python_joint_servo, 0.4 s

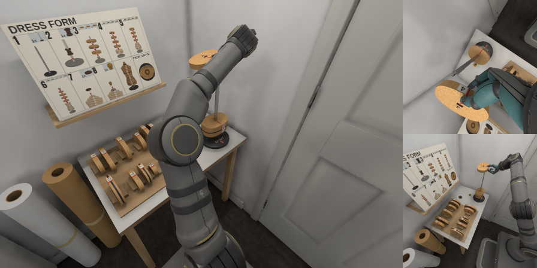R joints 6 38 -87 69 80 75 116, 451 -421 451, 94 -33 -6, -9 -8 -99, 6, tips 12 27 104, 13 54 105, 6 37 53. Torso joints 438. Base. Camera -2 99 717, 52 -52 -67, -71 -71 0
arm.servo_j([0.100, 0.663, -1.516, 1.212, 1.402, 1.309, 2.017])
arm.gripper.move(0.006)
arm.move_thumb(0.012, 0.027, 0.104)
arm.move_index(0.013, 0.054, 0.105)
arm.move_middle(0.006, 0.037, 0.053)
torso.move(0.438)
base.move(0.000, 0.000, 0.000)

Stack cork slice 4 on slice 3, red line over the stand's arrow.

arm.servo_j([0.348, 0.736, -1.368, 1.113, 1.532, 1.291, 2.072])
arm.gripper.move(0.000)
arm.move_thumb(0.014, 0.041, 0.100)
arm.move_index(0.015, 0.041, 0.101)
